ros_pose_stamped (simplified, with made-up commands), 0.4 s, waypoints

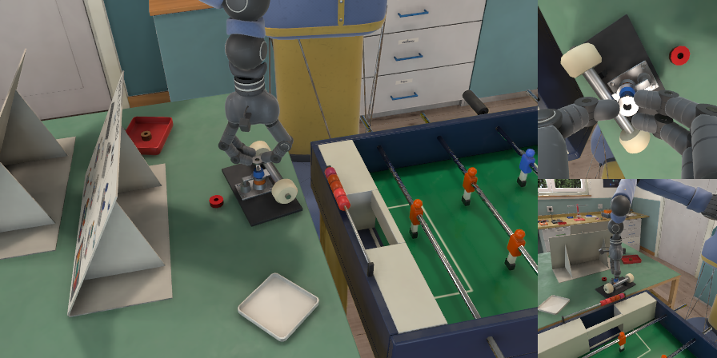R 752 -173 846, 1 0 -100, -19 -98 -1, 15, tips 0 -21 159, 15 17 160, -15 17 160. Base. Camera 1699 -80 1576, -77 -6 -64, -2 100 -6
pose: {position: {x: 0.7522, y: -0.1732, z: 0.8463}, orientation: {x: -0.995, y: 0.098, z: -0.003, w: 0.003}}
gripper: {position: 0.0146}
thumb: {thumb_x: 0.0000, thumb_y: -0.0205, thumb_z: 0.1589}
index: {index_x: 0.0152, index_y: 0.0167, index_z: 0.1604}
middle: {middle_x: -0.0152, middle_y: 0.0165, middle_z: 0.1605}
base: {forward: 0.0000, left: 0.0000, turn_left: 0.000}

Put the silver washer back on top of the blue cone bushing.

pose: {position: {x: 0.7522, y: -0.1732, z: 0.8403}, orientation: {x: -0.995, y: 0.098, z: -0.003, w: 0.003}}
gripper: {position: 0.0000}
thumb: {thumb_x: 0.0000, thumb_y: -0.0164, thumb_z: 0.1568}
index: {index_x: 0.0152, index_y: 0.0131, index_z: 0.1586}
middle: {middle_x: -0.0152, middle_y: 0.0127, middle_z: 0.1586}
base: {forward: 0.0002, left: 0.0002, turn_left: 0.000}
